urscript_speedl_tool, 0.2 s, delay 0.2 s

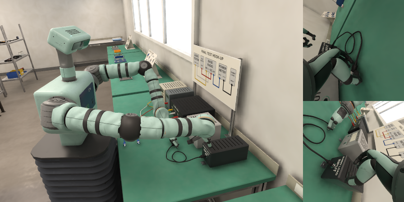R 228 576 744, 36 93 3, 4 -5 100, 16, tips 14 20 91, 14 59 92, 5 37 62. L 83 704 908, 22 97 10, -40 0 92, 15, tips 14 -20 91, 14 -59 92, 5 -36 62. Base. Camera 1553, -3 42 91, 100 7 0

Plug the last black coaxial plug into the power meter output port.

speedl(in_tool([0.000, 0.000, 0.000, 0.00, 0.00, 0.00]), a=5) # right
rq_move(207) # right
set_thumb([0.000, 0.000, 0.000]) # right
set_index([0.000, 0.000, 0.000]) # right
set_middle([0.000, 0.000, 0.000]) # right
speedl(in_tool([0.004, 0.009, 0.002, -0.15, 0.00, -0.65]), a=5) # left
rq_move(208) # left
set_thumb([0.000, 0.000, 0.000]) # left
set_index([0.000, 0.000, 0.000]) # left
set_middle([0.000, 0.000, 0.000]) # left
set_base([0.000, 0.000, 0.00])
